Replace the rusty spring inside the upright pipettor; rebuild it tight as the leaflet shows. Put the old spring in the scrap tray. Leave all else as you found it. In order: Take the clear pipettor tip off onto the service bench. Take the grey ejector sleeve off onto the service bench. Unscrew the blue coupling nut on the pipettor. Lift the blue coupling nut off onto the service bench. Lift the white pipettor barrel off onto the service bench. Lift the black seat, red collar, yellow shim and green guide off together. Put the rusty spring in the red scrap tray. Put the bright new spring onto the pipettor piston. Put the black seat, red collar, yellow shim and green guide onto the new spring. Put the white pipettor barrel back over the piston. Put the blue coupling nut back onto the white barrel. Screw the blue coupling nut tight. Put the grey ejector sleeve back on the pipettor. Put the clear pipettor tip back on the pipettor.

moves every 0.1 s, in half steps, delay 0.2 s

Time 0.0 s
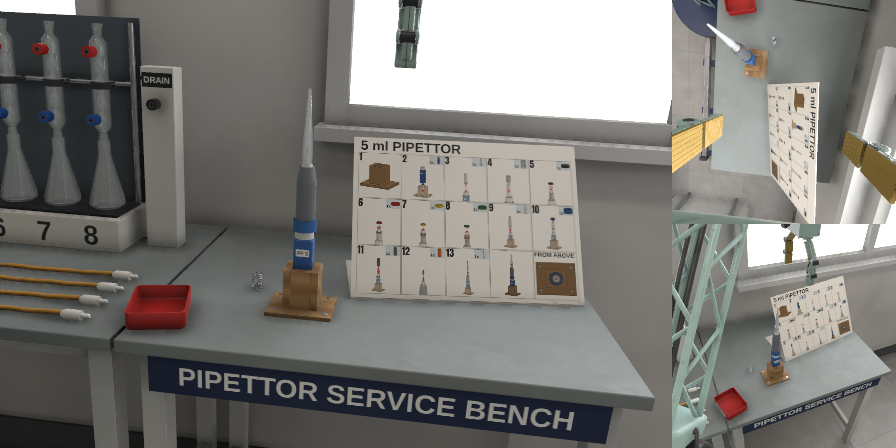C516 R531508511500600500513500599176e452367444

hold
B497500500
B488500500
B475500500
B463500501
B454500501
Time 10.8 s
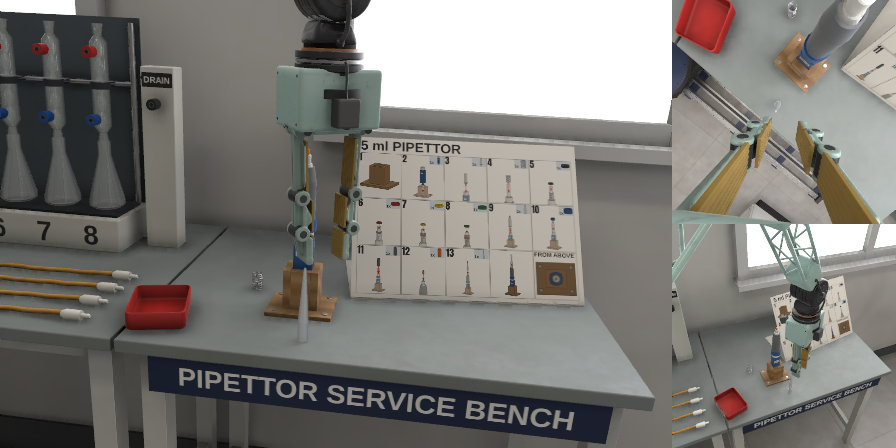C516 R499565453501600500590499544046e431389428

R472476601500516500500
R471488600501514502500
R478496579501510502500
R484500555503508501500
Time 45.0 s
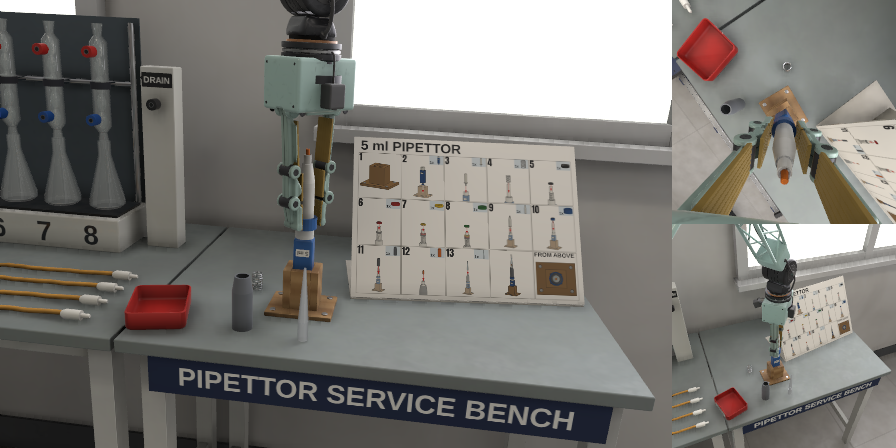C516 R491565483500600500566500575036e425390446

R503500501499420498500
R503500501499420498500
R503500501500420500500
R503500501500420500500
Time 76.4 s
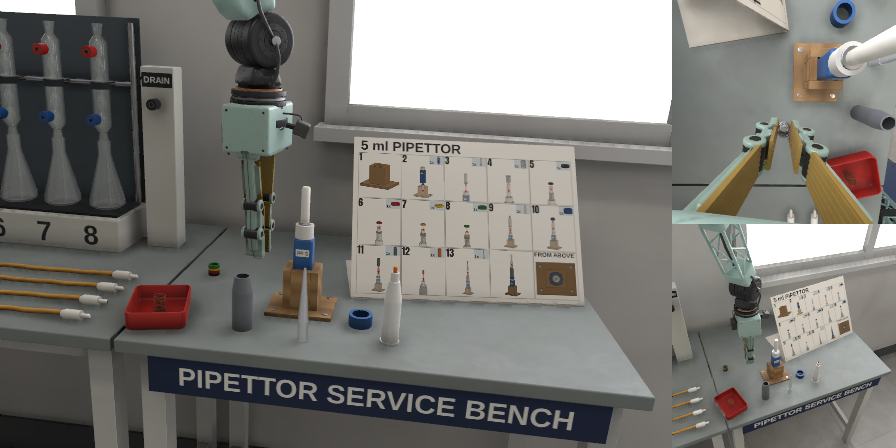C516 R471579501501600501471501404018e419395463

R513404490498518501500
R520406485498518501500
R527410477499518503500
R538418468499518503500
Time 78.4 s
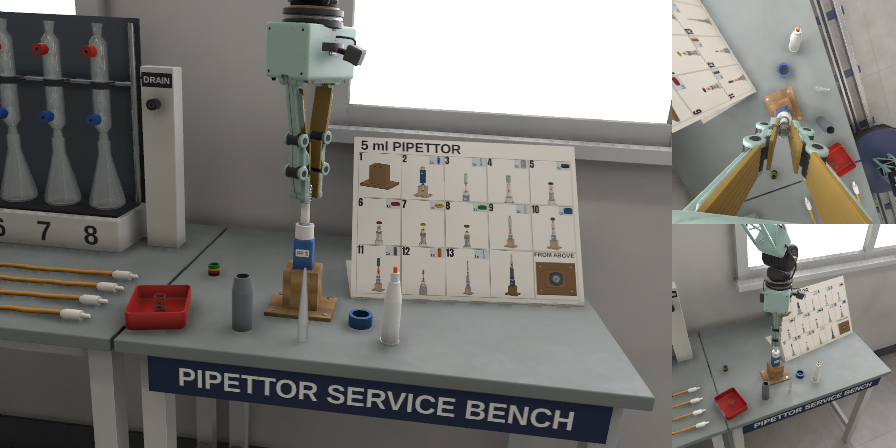C516 R491555483500600500440500420018e420384444

R500522500
R500508500
R500502500
hold
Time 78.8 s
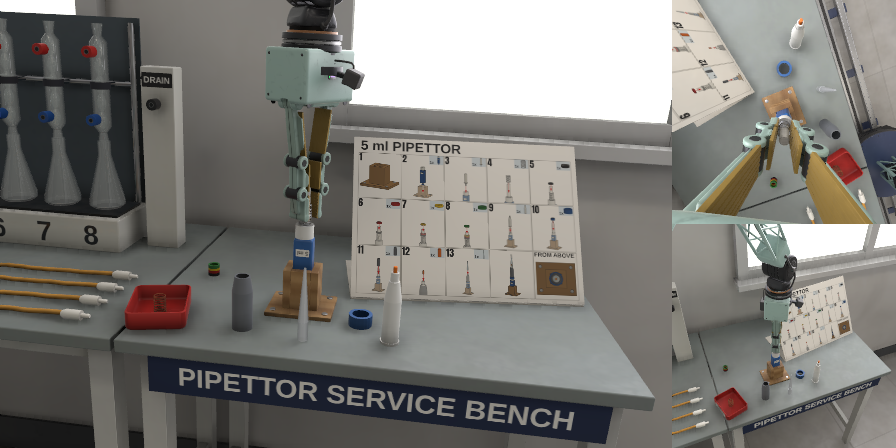C516 R492562483500600500440500420018e423389446

hold
R500502500500502500523
hold
hold
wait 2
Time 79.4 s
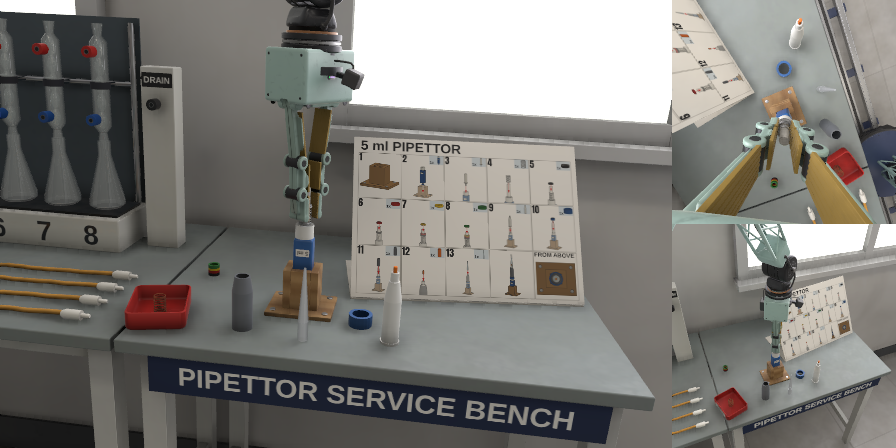C516 R492562483500600500439500421022e423389446

hold
R490496507
R472492521
R450494537
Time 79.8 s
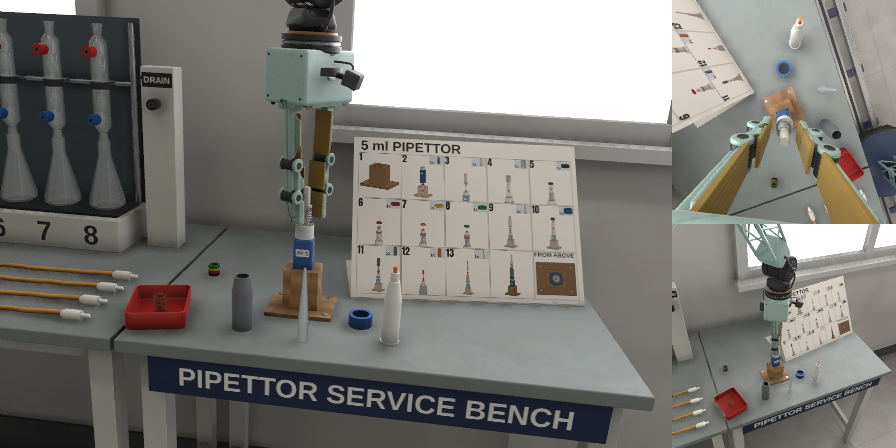C516 R491562483500600500439500421042e423389446

R436506549
R428520555
R426534556
R429544552
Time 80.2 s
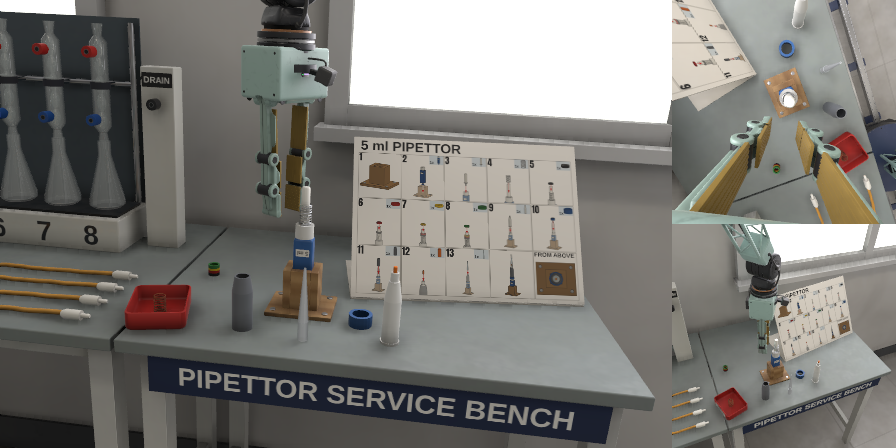C516 R478563493501600500439501421042e416386453

R433552551
R436556547
R437560547
R441562545
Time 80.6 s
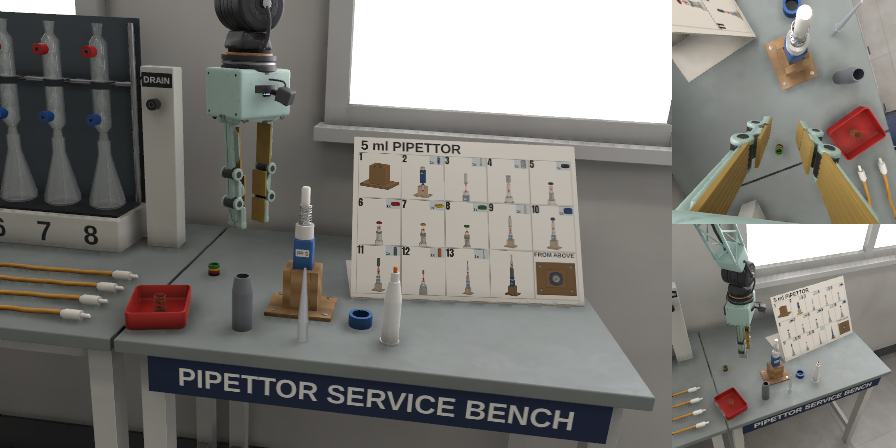C516 R464573503501600499439500421042e413389462

R445560544
R454552535
R466538523
R480524513
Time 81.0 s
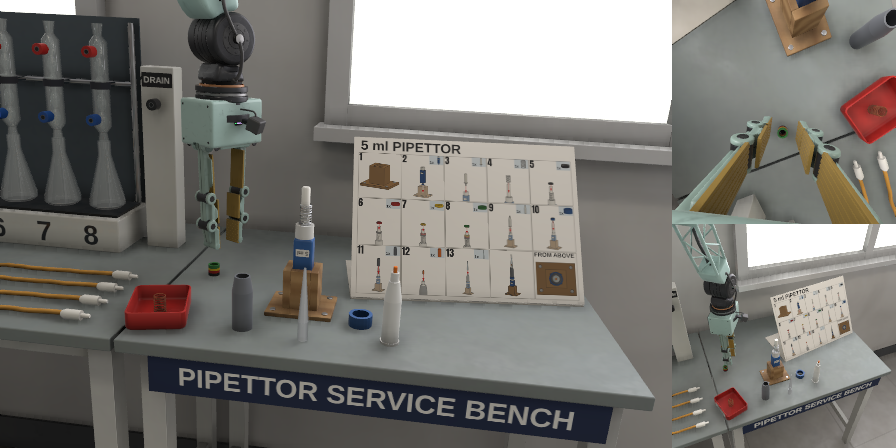C516 R452586513501600499439500421042e411397474

R492510506
hold
hold
R500516500
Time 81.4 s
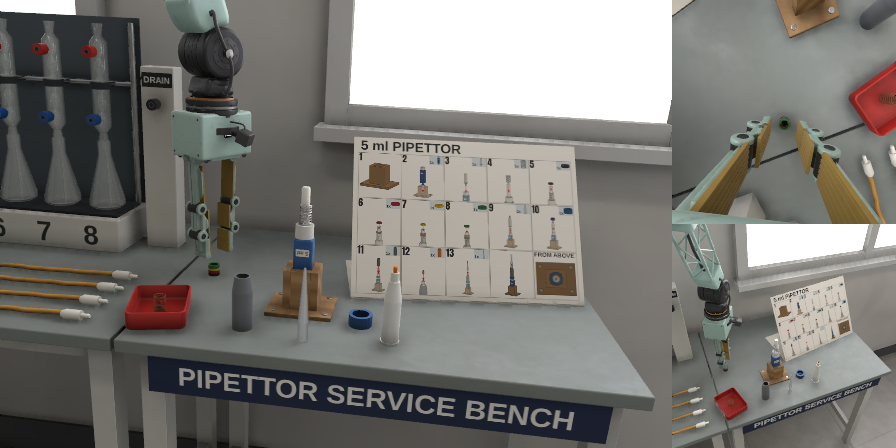C516 R448591516501600500439500421042e410400479

R498534501
R499542503
R499538503
R500528500
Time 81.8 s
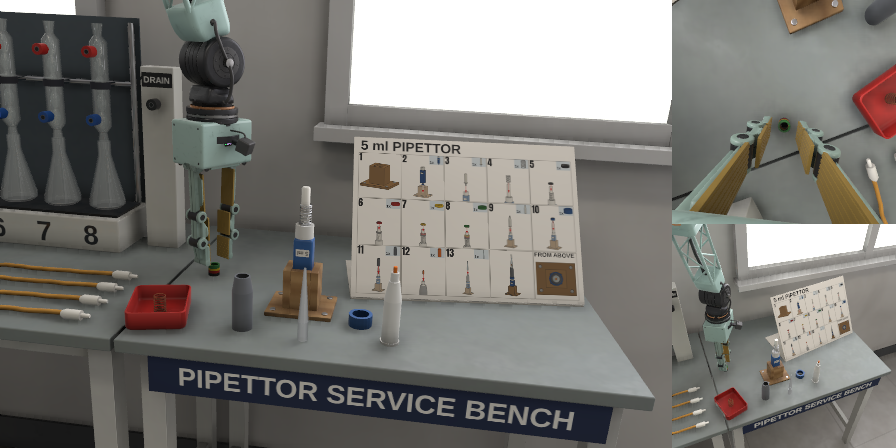C516 R448596516500600500439500421042e411403480

R500520500
R500508500
hold
hold
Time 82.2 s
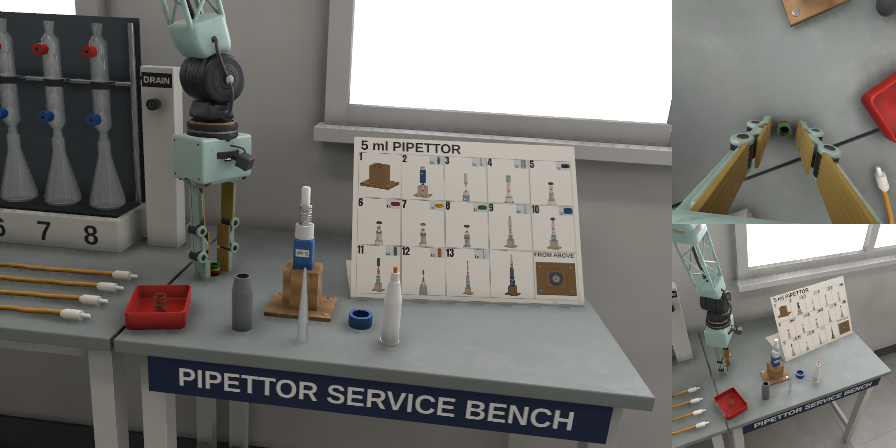C516 R448601516500600500439500421042e414409483

R500500500500500500471
hold
hold
hold
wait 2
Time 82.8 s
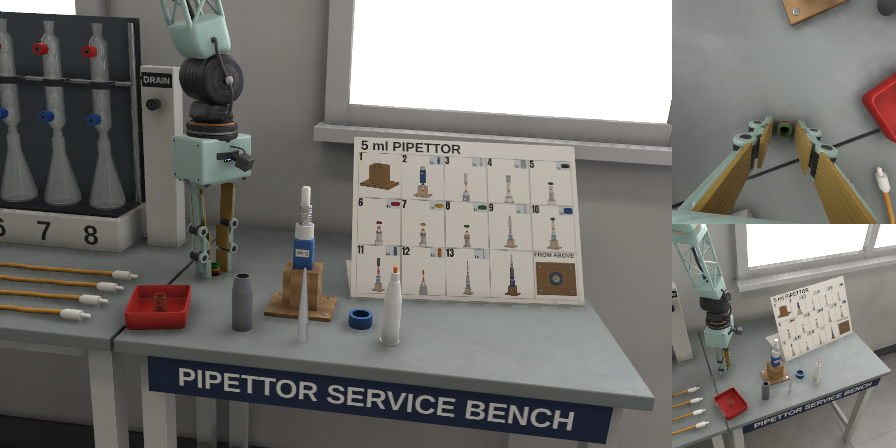C516 R448601516500600500439500421023e414409483

hold
R500500500500500500492
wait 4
R502474499
R502446499
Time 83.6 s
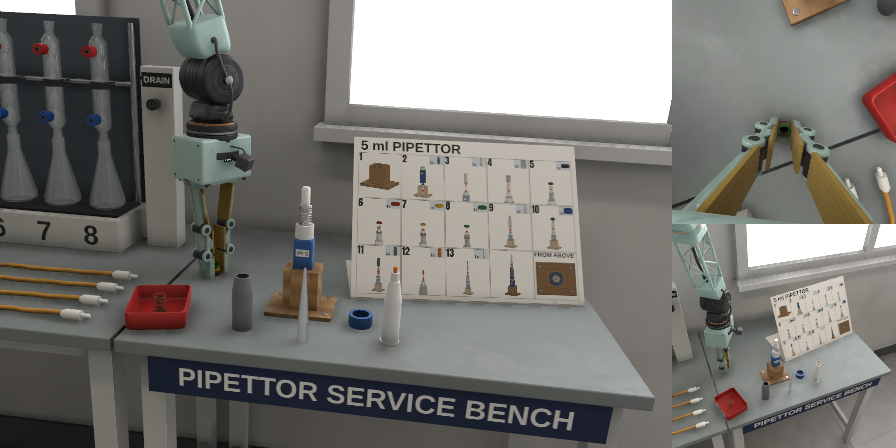C516 R448601516500600500439500421020e414409483

R505420496
R509410492
R515404485
R524404481
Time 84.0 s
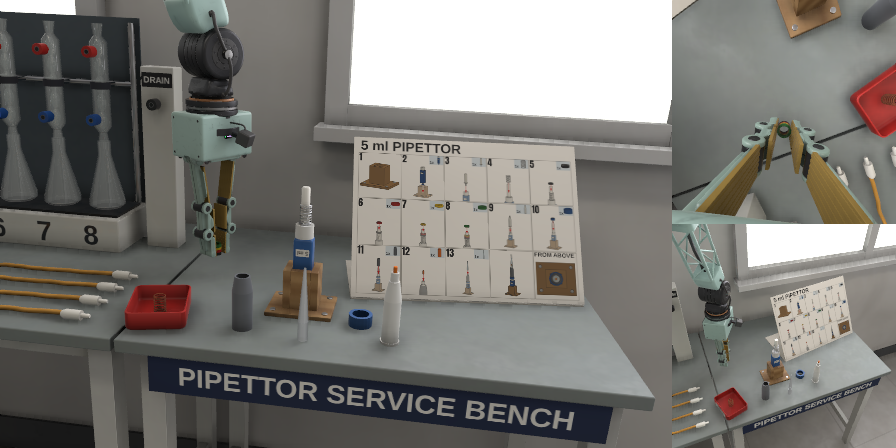C516 R449588515501600501439501421020e410400479

R534410477
R541414469
R551424463
R558432458
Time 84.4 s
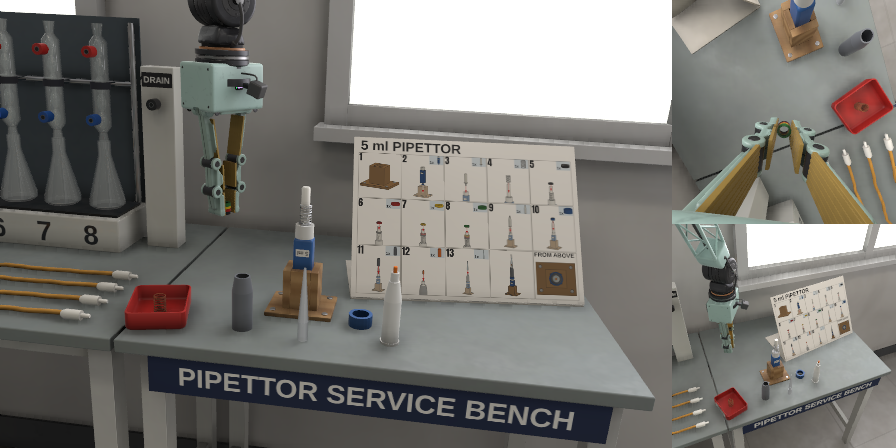C516 R455567511500600501439501421020e405386468

R565440450
R570450446
R576462443
R578472442
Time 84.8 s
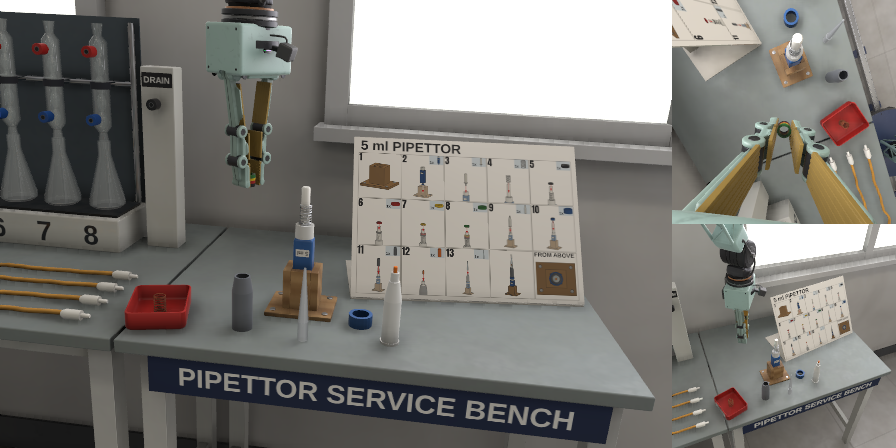C516 R470551499500600501439501421020e407378453

R578482442
R572488445
R558496458
R539500470
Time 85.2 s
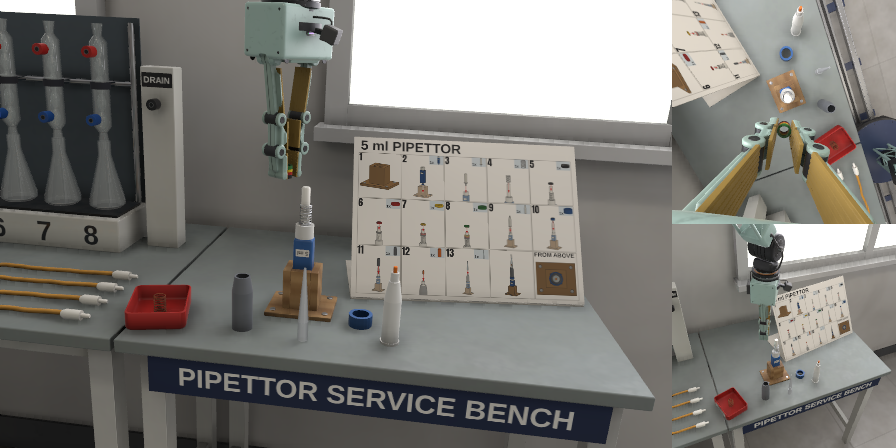C516 R484547488499600501439500421020e412378446

R520502485
R505500496
hold
hold
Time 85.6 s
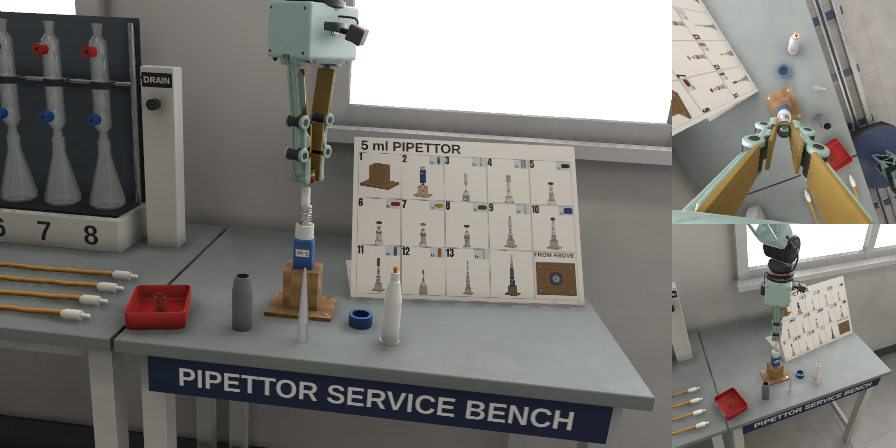C516 R492546482500600501439500421020e417380442

R499506503
R497512503
R497520503
R498526501
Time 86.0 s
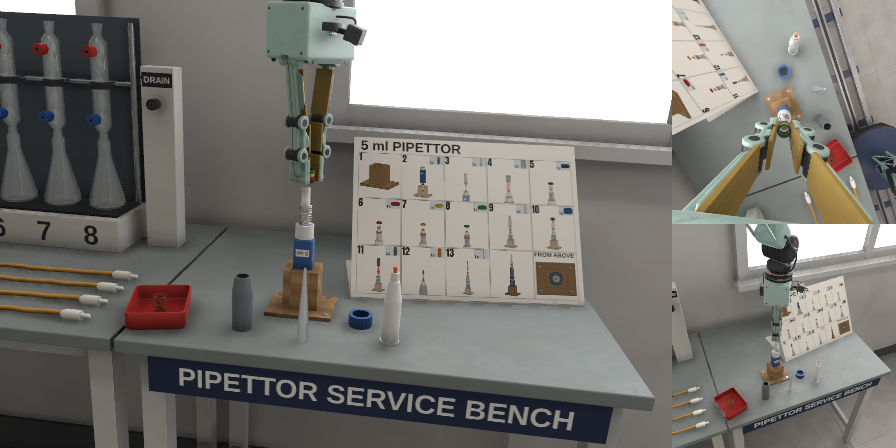C516 R491548483500600500439500421020e417381442

R500530500
R500530500
R500524500
R500518500
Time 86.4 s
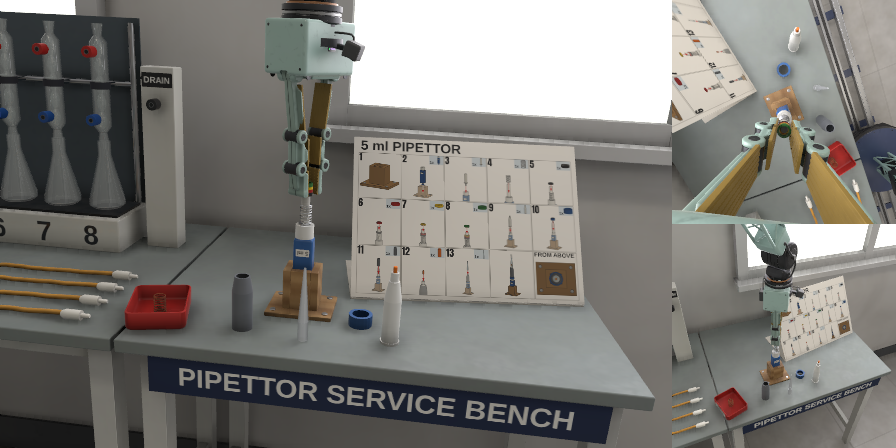C516 R491554483500600500439500421020e420384444

hold
R500502500
hold
hold
R500502500500500500522
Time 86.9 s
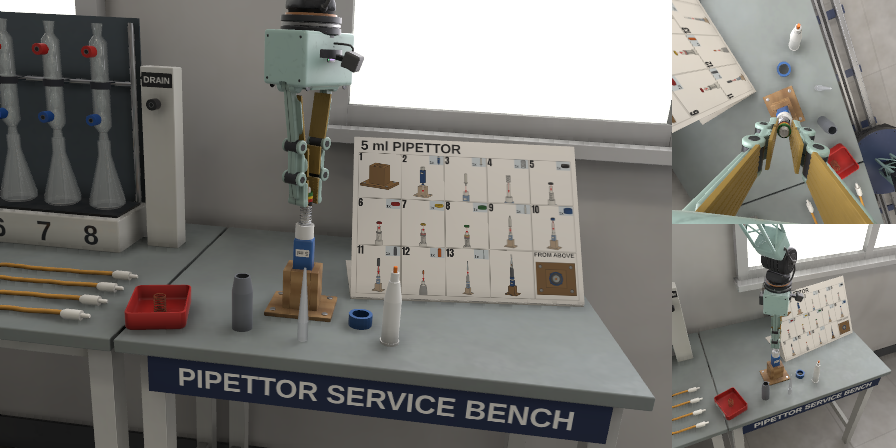C516 R491556483500600500439500421020e420385444

hold
hold
hold
hold
hold
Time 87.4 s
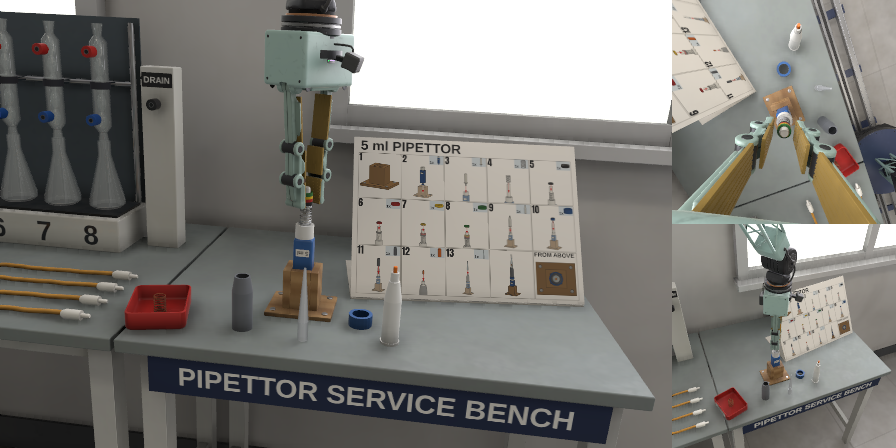C516 R491556483500600500439500421041e420385444

R504500498
R519504488
R536510472
R555516456
R567518447500500500507
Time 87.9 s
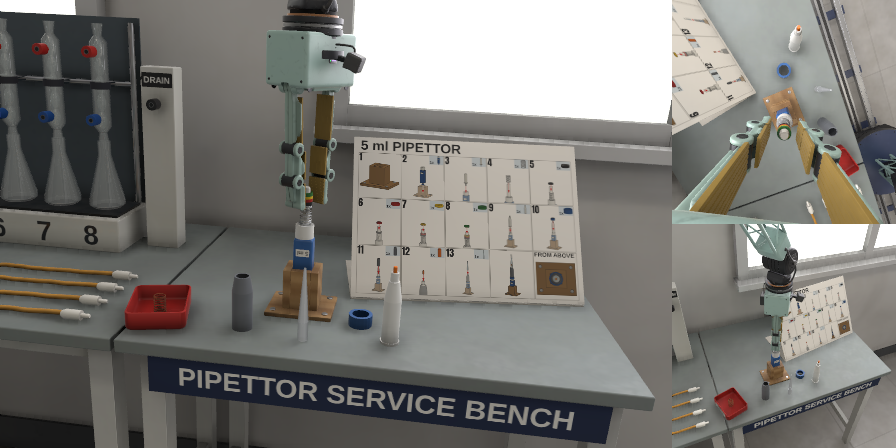C516 R493557482500600500439500421043e421386444

R574520444
R574522444
R572520445
R565518448
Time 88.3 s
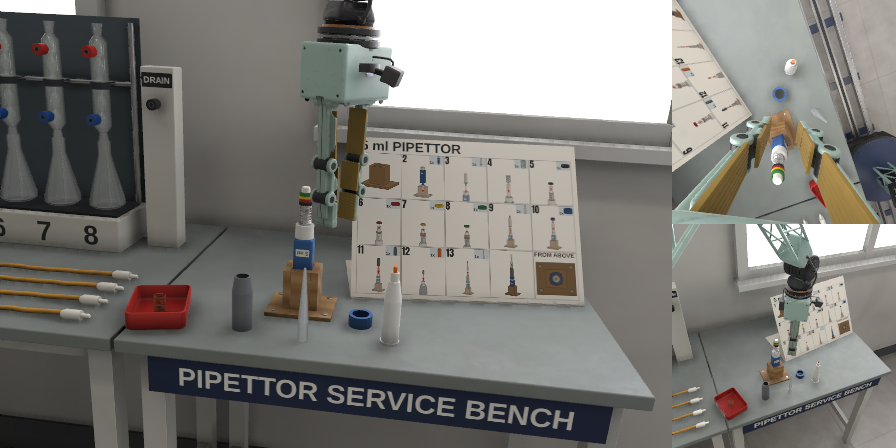C516 R506560471499600500439499421044e431392438

R551514461
R535510474
R517504488
hold
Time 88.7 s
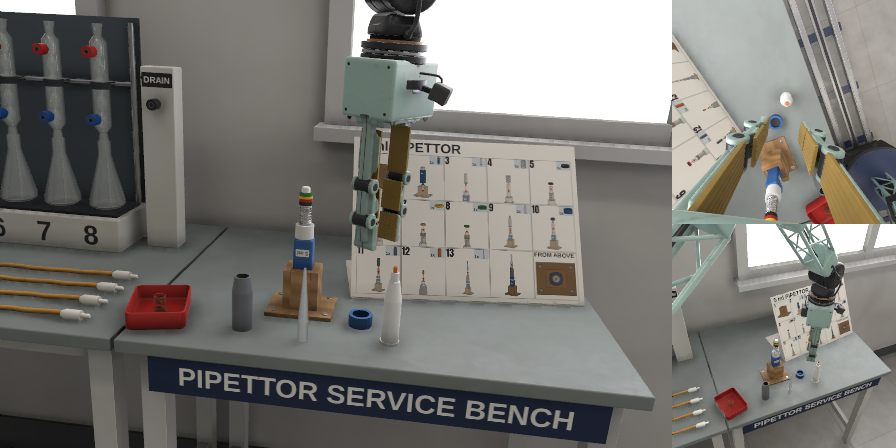C516 R520564460498600500439499421050e439400431

hold
hold
R503522497
R508544494
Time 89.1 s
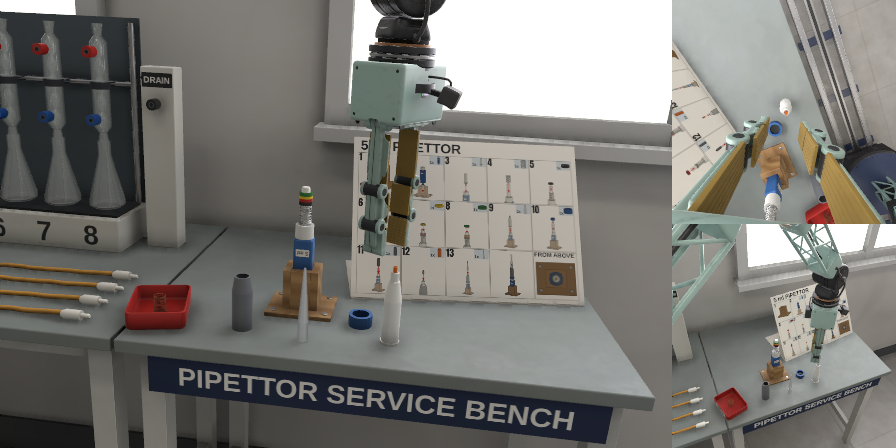C516 R522565459500600500439500421050e440401430

R511568491
R513578490
R513586490
R512586493
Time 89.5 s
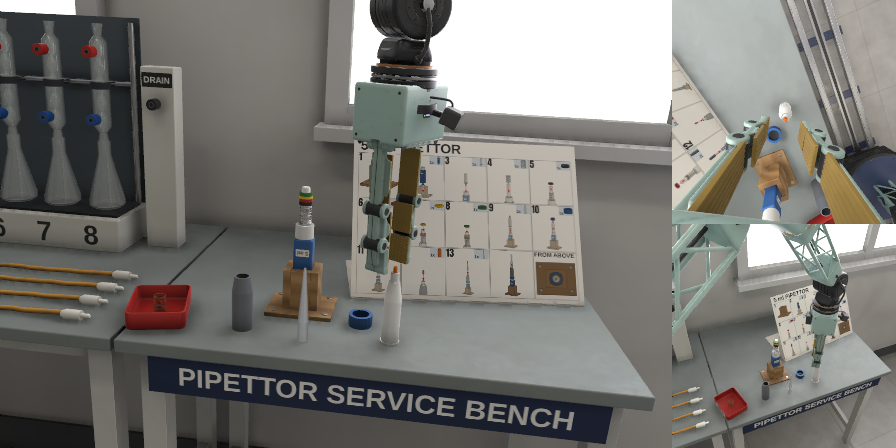C516 R524574457499600500439499421050e444406431

R507574495
R502560499
R498540501
R500524500
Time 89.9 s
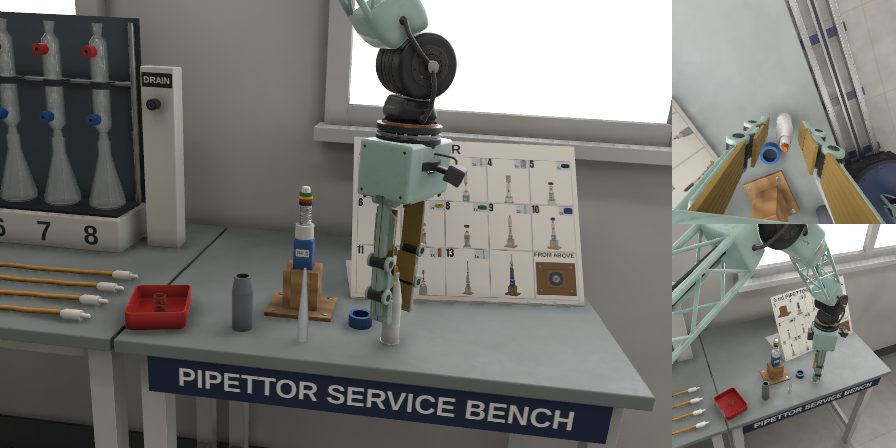C516 R526592456499600500439499421050e452419431

hold
R500504500
hold
R500500500500500500471
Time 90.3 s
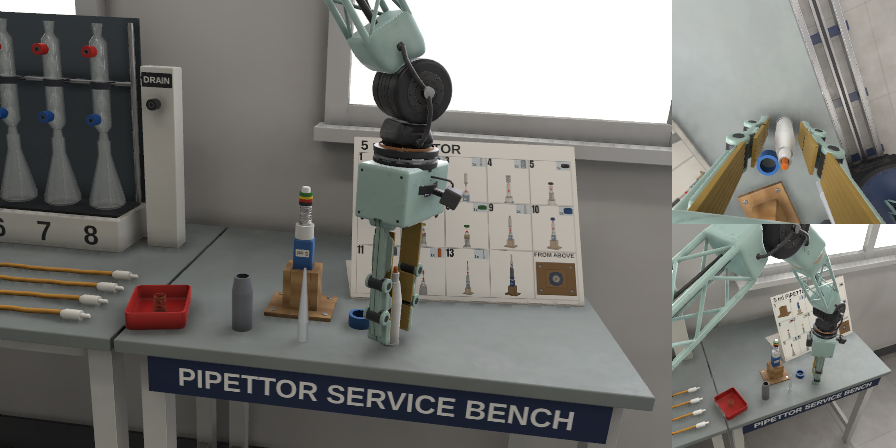C516 R526598456500600500439500421050e454423432

hold
hold
hold
hold
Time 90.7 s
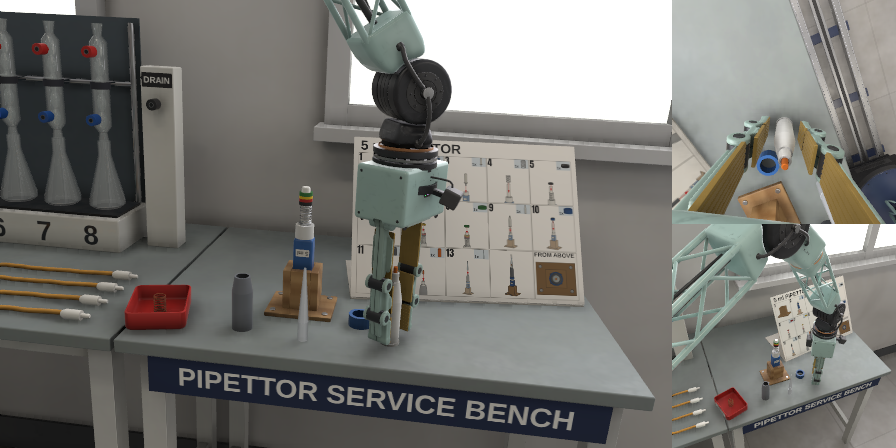C516 R526598456500600500439500421043e454423432

hold
hold
hold
R494476502
R486448504
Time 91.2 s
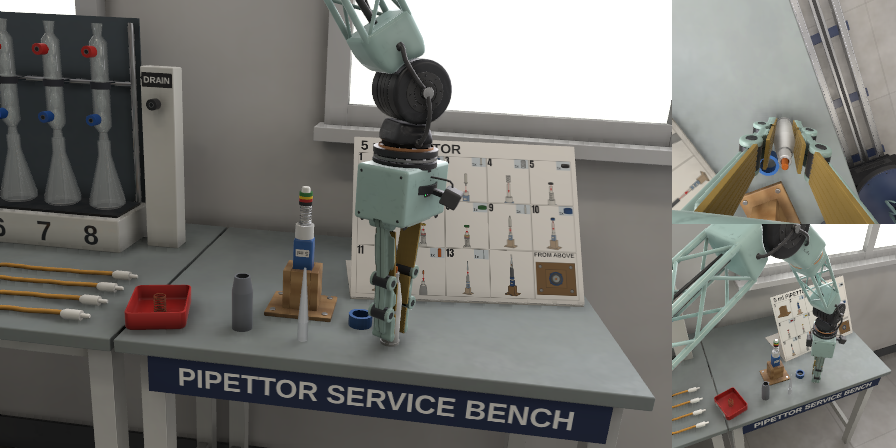C516 R526598456500600500439500421025e454423432

R471424508
R455418513
R444414518
R441414519
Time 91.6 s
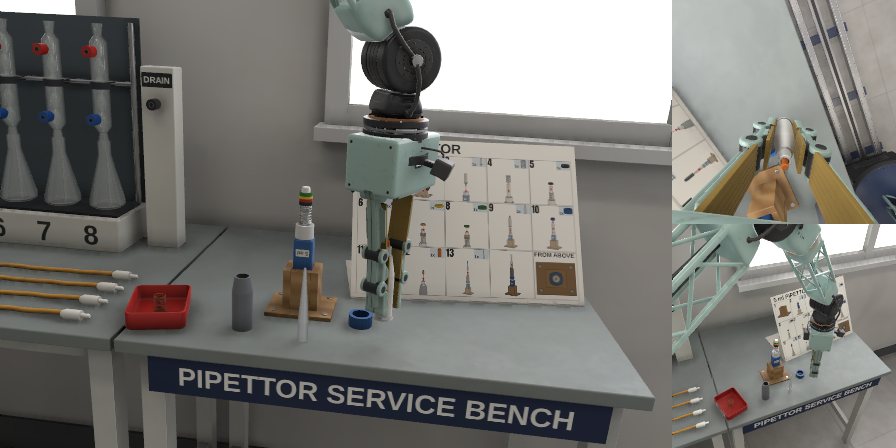C516 R520584457501600500439501421025e446410432

R440420522
R439422524
R438422527
R437422531
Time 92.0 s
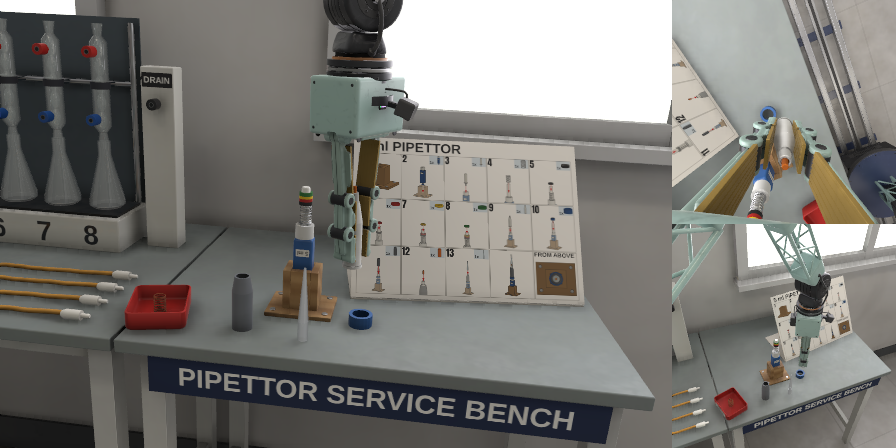C516 R507566462502600500439501421025e433393433

R440424537
R443428544
R456438554
R470454561
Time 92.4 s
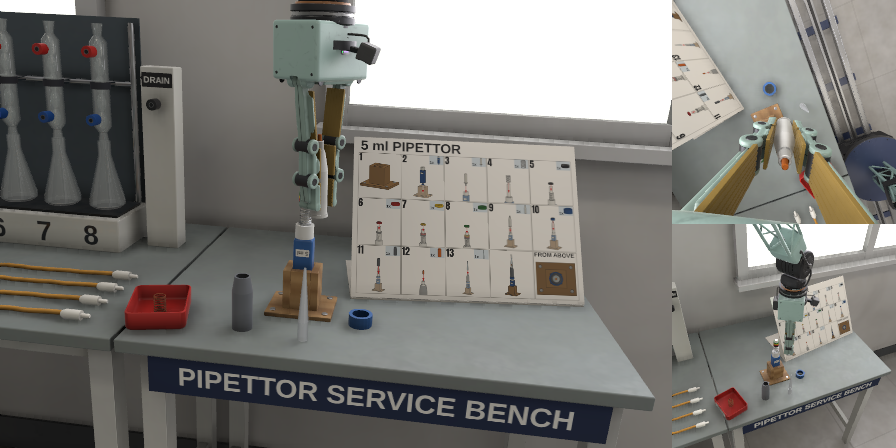C516 R495551469502600500439501421025e422382435

R493480555
R510498544
R512506523
hold
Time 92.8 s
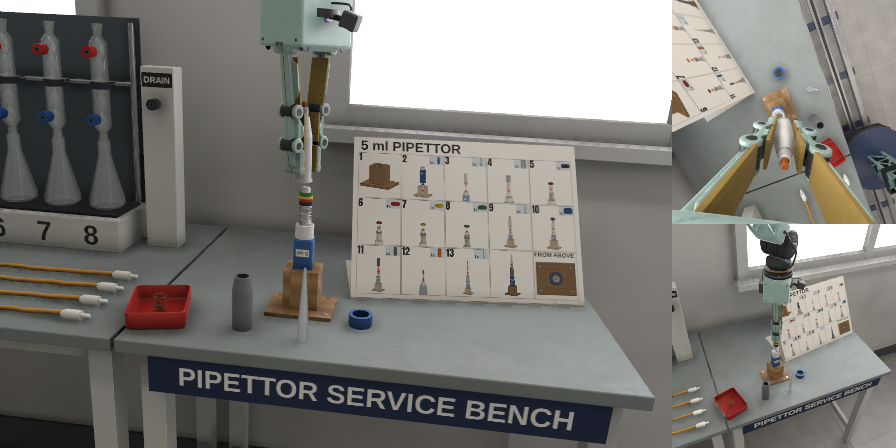C516 R490543481500600499439499421025e414377440

hold
hold
R498504501
R499512503
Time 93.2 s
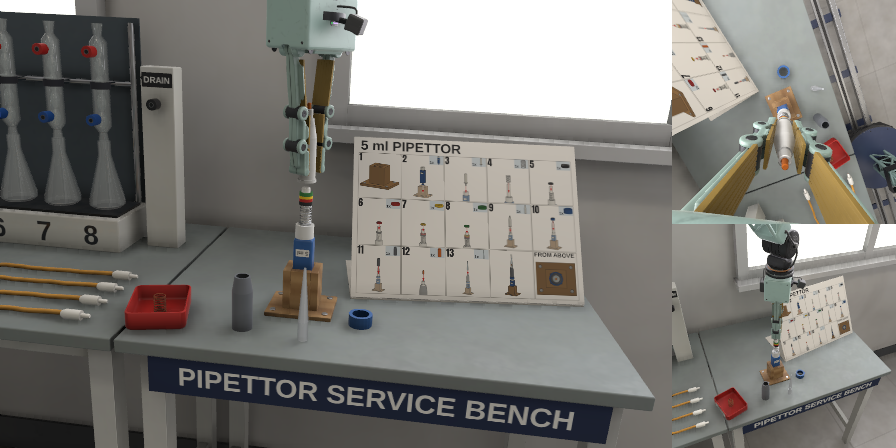C516 R491543483500600500439500421025e415379441

R499522503
R500530500
R500540500
R500550500
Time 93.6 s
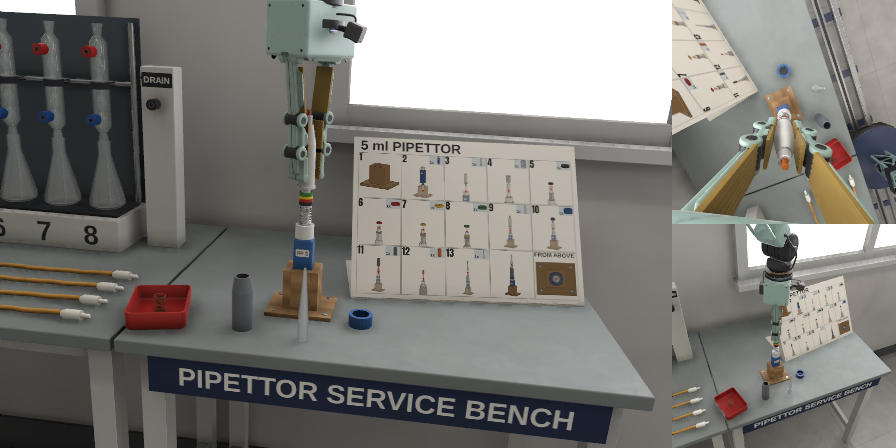C516 R491548483500600500439500421025e417381443

R500552500
R500546500
R500532500
R500522500
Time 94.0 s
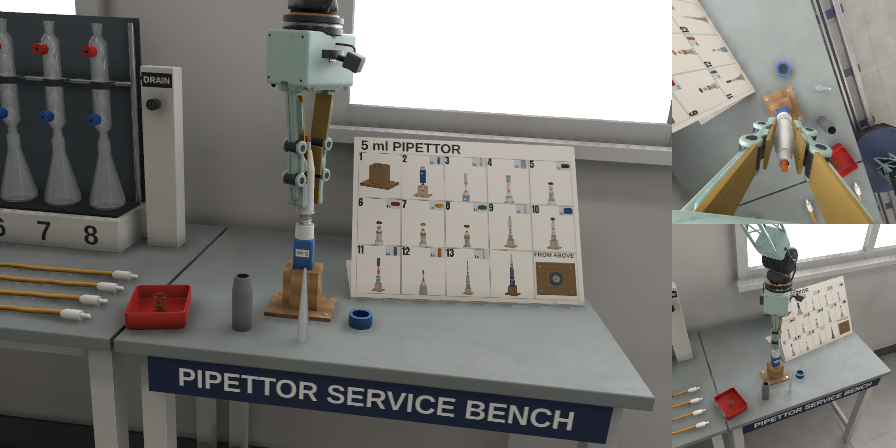C516 R491558483499600500439499421025e422387445

hold
hold
hold
R500502500500500500525
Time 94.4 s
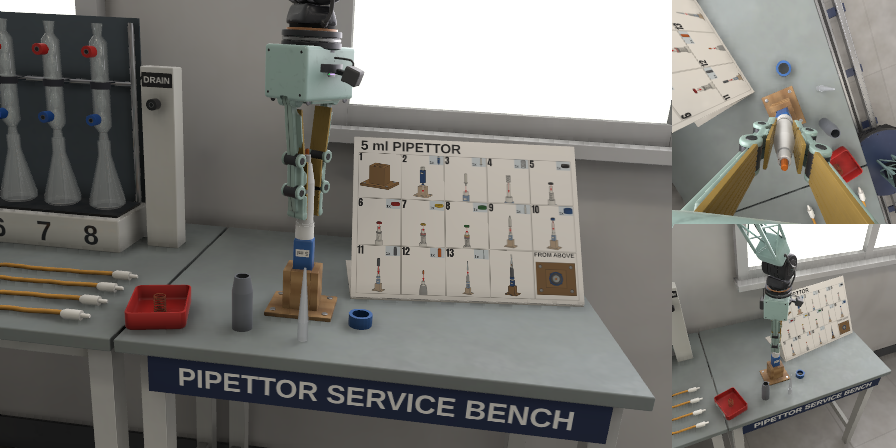C516 R491561483500600500439500421025e423388446

hold
hold
hold
hold
hold
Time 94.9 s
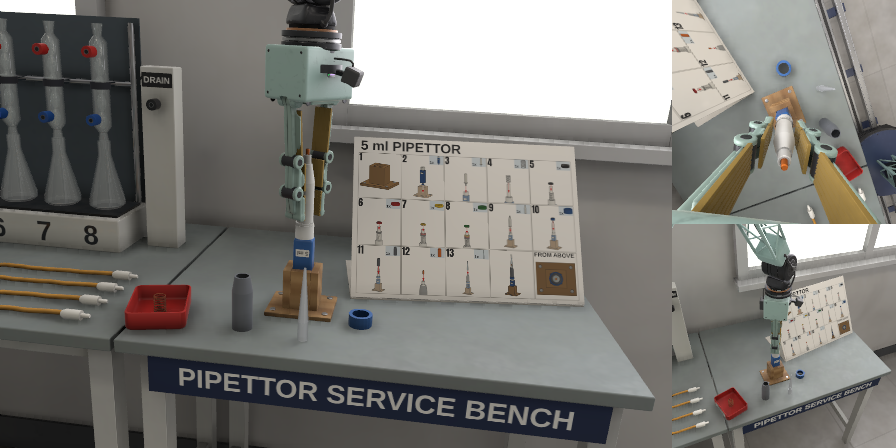C516 R491561483500600500439500421043e423388446

R504500498
R519504488
R537512475
R554530468
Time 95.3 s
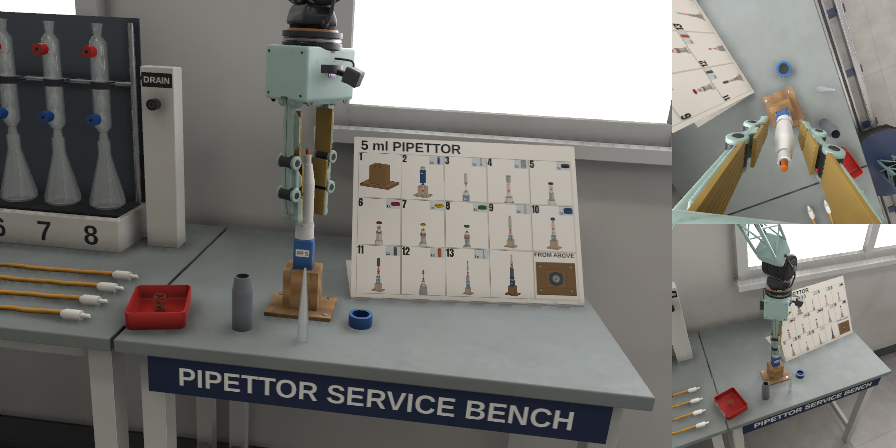C516 R492561482500600500439500421050e423388446

R562550467500500500508
R560566472
R551576476
R537582484
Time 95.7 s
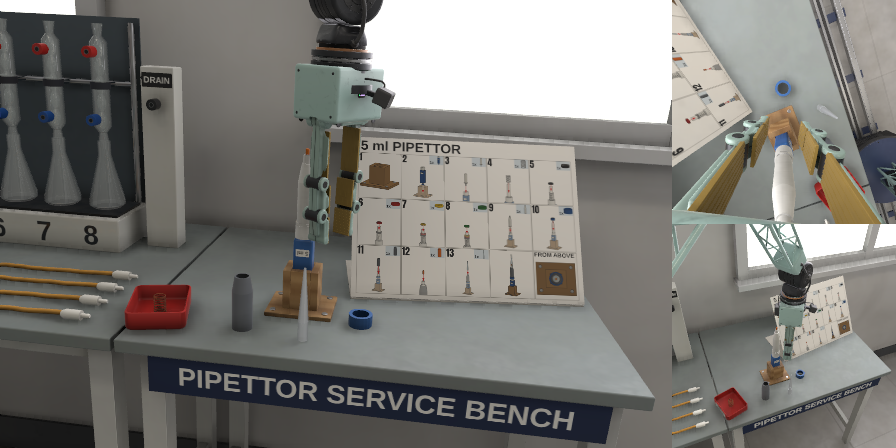C516 R505571475498600500439499421050e434399442

R526582489
R515566494
R504544498
R500520500
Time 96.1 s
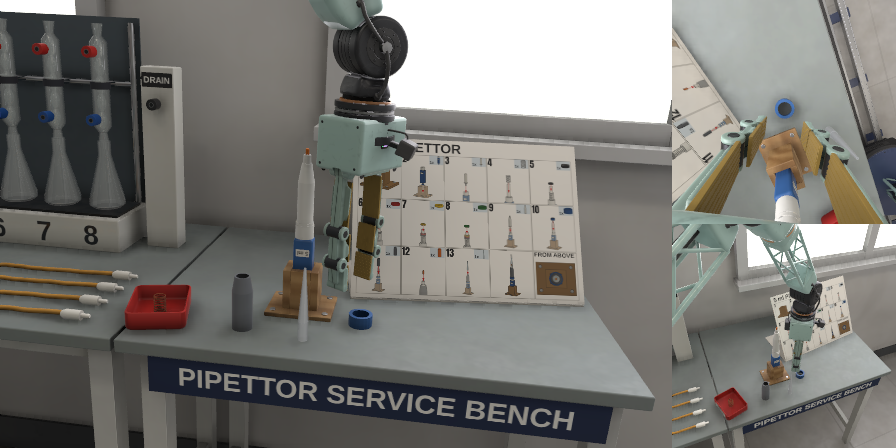C516 R511587472498600500439499421058e442410442

hold
hold
R498500501
hold
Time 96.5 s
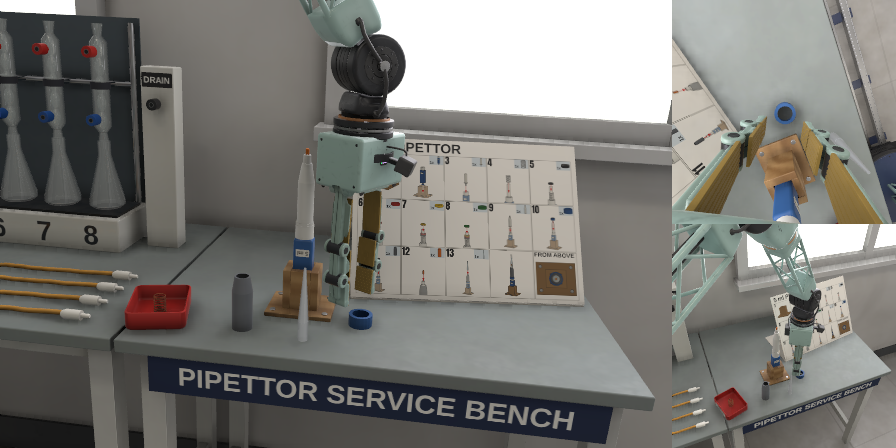C516 R512591472500600500439500421058e444414443

hold
R514510492
R525522483
R521534484
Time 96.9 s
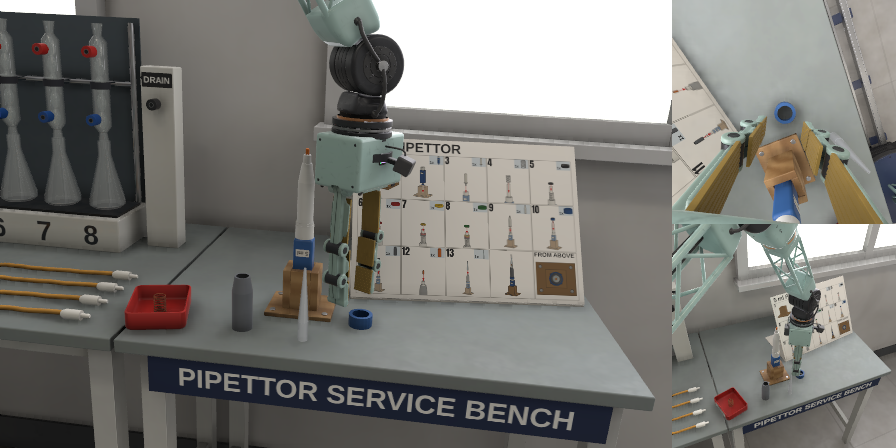C516 R512591472500600500439500421058e444414443

R510536493
R504532498
R502524499
R500510500
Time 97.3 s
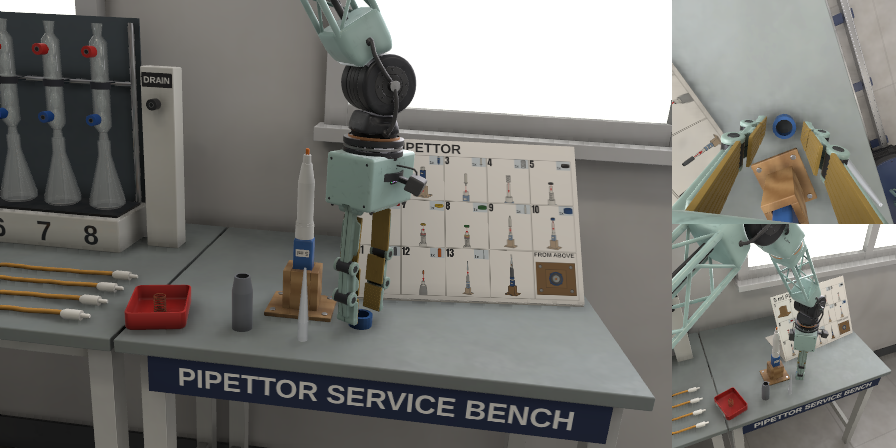C516 R515599469499600500439499421058e449422442

hold
hold
R500500500502500499469
R500500500
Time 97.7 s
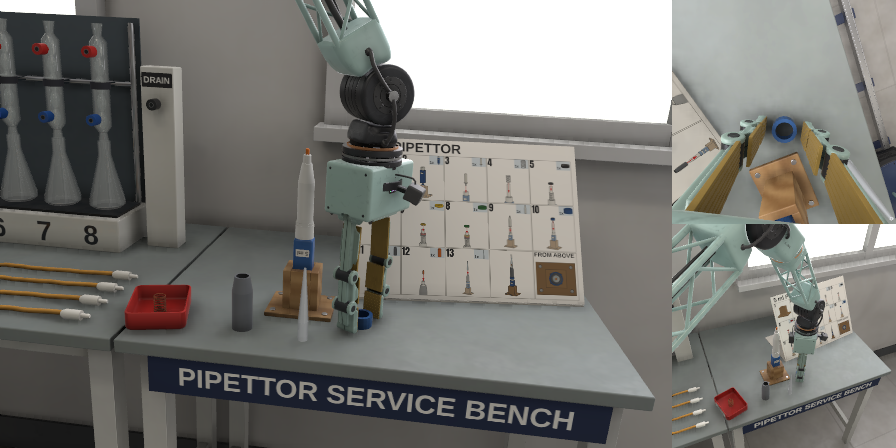C516 R515601469500600500439500421058e449422442

hold
hold
hold
hold
